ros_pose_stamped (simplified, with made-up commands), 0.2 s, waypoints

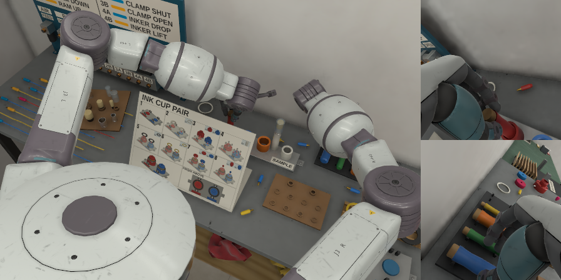R 890 -170 77, 5 0 -100, 14 -99 1, 40, tips 21 27 153, 34 88 154, 9 88 155. L 773 177 133, 3 -1 -100, -56 -83 -1, 15, tips 22 -39 153, 34 -74 155, 9 -74 154. Base. Camera 40 -209 1059, 51 33 -80, 55 -84 1
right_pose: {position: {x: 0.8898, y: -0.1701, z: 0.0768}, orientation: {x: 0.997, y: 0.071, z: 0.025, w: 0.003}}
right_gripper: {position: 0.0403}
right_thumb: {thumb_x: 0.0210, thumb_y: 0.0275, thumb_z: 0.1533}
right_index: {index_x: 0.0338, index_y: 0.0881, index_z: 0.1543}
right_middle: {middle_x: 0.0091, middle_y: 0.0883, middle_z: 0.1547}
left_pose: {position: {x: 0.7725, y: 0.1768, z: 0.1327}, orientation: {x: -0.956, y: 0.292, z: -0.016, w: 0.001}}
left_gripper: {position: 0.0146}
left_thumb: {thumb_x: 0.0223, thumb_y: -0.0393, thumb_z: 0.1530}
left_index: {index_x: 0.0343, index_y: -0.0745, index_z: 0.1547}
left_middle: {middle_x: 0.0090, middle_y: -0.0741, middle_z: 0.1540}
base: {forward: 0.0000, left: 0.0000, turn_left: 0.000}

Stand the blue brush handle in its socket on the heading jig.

right_pose: {position: {x: 0.8893, y: -0.1728, z: 0.0511}, orientation: {x: 0.997, y: 0.071, z: 0.025, w: 0.003}}
right_gripper: {position: 0.0402}
right_thumb: {thumb_x: 0.0209, thumb_y: 0.0276, thumb_z: 0.1533}
right_index: {index_x: 0.0338, index_y: 0.0888, index_z: 0.1543}
right_middle: {middle_x: 0.0091, middle_y: 0.0880, middle_z: 0.1546}
left_pose: {position: {x: 0.7726, y: 0.1770, z: 0.1167}, orientation: {x: -0.956, y: 0.292, z: -0.016, w: 0.001}}
left_gripper: {position: 0.0003}
left_thumb: {thumb_x: 0.0243, thumb_y: -0.0581, thumb_z: 0.1471}
left_index: {index_x: 0.0321, index_y: -0.0637, index_z: 0.1509}
left_middle: {middle_x: 0.0086, middle_y: -0.0666, middle_z: 0.1508}
base: {forward: -0.0001, left: 0.0000, turn_left: 0.000}
